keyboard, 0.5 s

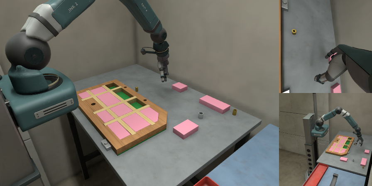R 111 423 917, 8 90 -42, 27 39 88, 48, tips 15 4 124, 15 89 125, 7 44 74. Base. Camera 524, -2 48 88, 100 5 0

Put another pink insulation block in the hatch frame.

> d84 f33 w60 i22 e33 l2 x1
